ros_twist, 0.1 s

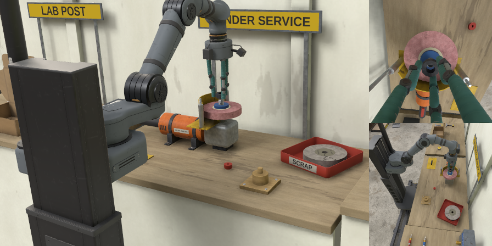R 650 -40 218, 1 0 -100, -64 -77 0, 38. Camera -927 -972 753, 77 54 -33, 55 -83 -6

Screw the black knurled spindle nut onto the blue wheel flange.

twist: {linear: {x: 0.002, y: -0.001, z: -0.012}, angular: {x: 0.00, y: 0.00, z: 0.00}}
gripper: {position: 0.032}
